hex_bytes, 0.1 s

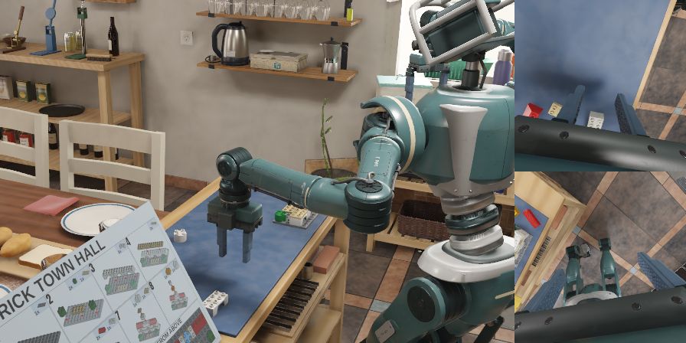R 493 405 1759, 0 100 0, 89 0 46, 110. L -36 642 1219, 1 100 0, 90 0 -44, 48. Base. Camera 722, 1 35 94, 100 -2 0

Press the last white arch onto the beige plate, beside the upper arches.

8008008008008008000006A382782980080080090D800800800
